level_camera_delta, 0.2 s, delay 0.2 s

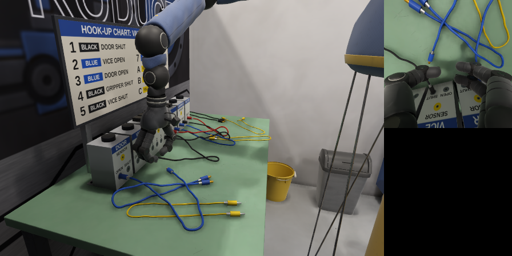R -115 352 704, -4 100 2, -61 -1 -79, 28, tips 0 -26 159, 15 25 160, -15 25 160. Base. Camera 1287, 0 33 94, 100 0 0

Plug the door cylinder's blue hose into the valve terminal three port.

R545534538497526496499i500500500m500500500 B500500501
